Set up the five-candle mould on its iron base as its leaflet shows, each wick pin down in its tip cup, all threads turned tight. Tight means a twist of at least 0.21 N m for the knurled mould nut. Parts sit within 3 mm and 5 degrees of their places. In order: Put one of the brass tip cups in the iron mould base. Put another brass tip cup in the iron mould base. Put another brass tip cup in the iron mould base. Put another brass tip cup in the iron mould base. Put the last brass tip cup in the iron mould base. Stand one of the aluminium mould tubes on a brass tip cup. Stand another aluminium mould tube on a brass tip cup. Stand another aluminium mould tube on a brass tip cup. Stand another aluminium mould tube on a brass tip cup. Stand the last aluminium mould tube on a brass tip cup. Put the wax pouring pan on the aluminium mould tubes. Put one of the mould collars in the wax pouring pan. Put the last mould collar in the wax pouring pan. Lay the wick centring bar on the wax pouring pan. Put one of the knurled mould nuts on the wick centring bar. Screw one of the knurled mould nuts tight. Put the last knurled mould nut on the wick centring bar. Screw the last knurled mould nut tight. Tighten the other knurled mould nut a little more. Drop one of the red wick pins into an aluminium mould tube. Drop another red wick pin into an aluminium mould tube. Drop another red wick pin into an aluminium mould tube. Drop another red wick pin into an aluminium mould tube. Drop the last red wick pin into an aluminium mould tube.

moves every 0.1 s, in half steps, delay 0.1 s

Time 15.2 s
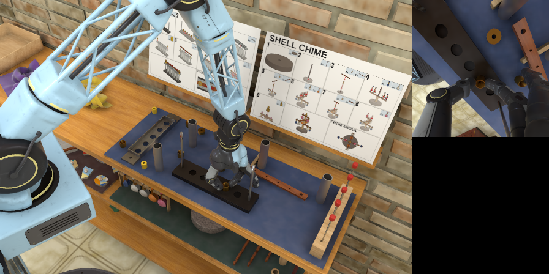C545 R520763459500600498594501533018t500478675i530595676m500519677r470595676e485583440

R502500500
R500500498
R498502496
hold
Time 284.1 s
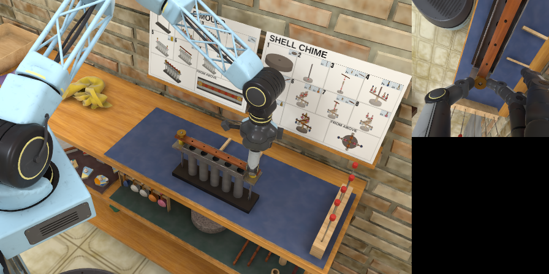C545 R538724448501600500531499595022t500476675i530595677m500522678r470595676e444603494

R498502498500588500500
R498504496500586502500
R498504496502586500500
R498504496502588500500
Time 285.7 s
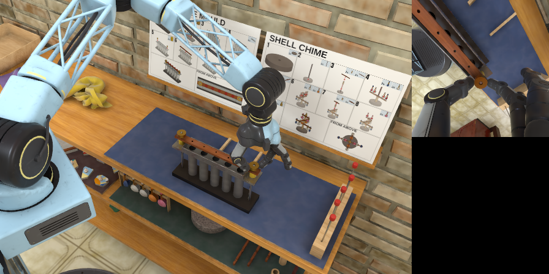C545 R538724448501600500595499532026t500475675i530595677m500525679r470595676e442613500

R498498498500414500500t500493500i500509496m500506499r500508496
R498498498498412500500t500492500i500517491r500517491
R498500498498410498500t500495500i500521487r500517490e515492489
R498500500500410498500t500499500i500518488m500501500r500516489
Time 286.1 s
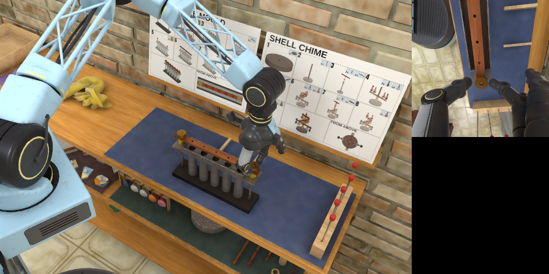C545 R538724448501600500558500581038t500468675i530606671m500530678r470606671e443607497

R498500500500412500500i500514489r500513490
R498500500498412500500i500509492r500512491
R498500500498412498500i500506495
R498500498498412498500r500504497
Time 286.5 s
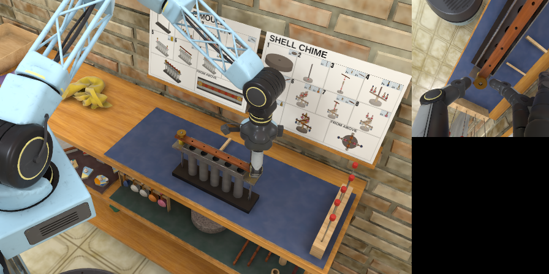C545 R538724448501600500498500600038t500468675i530622659m500530678r470622659e445601493

R498498498500412500500r500501499
R500500498498412500500
R498500500498412500500r500501499
R498500500500410498500r500502498
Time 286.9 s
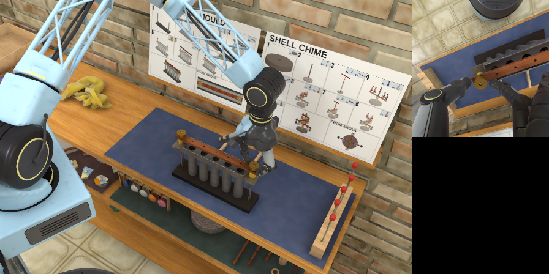C545 R538724448501600500439500579038t500468675i530625657m500530678r470623659e446594488

R498500500500408498500
R498498500500408500500
R498498500498408500500
R500500500498410498500
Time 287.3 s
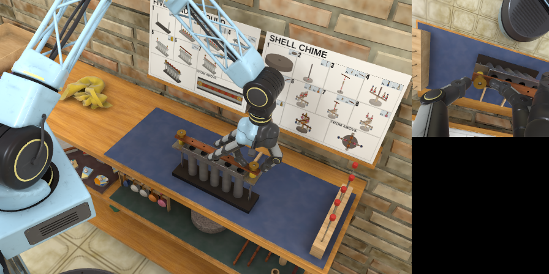C545 R538724448500600500403500525038t500468675i530625657m500530678r470623659e449587481

R498500498500408498500
R496500498500406500500
R498498498498404500500
R498500500498404498500
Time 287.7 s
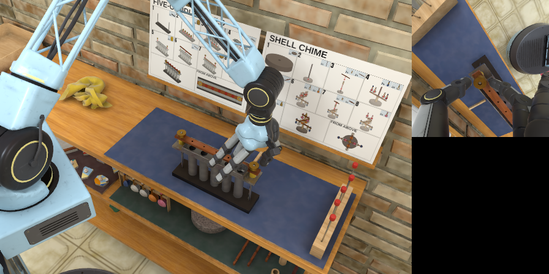C545 R538724448500600500409500458038t500468675i530625657m500530678r470623659e452579473

R498500500500404498500
R498498500500404500500r500503497
R500498500498404500500
R498500500498420500500
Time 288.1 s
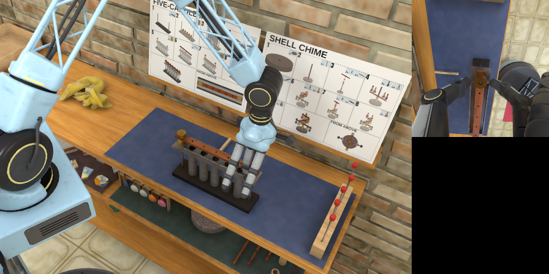C545 R538724448501600500457500410038t500468675i530625657m500530678r470623659e455573464

R498502500500444498500
R496502498502472500500
R498502498500490500500
hold
